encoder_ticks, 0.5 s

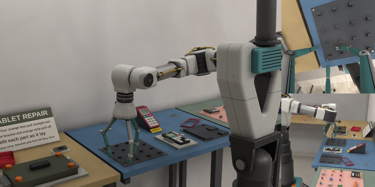R joints 81 4 -93 109 77 -87 -118, 419 185 23, -1 5 -100, -74 -67 -3, 84, tips 0 -49 199, 42 24 199, -42 24 199. Torso joints 320. Base. Camera -651 942 608, 76 -59 -26, -62 -79 -1
2970,2095,988,3283,2921,1055,710,84,0,-49,199,42,24,199,-42,24,199,320,0,0,2048

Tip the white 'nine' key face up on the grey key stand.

2976,2105,988,3292,2926,1057,709,85,0,-48,199,42,24,199,-42,24,199,321,0,0,2048
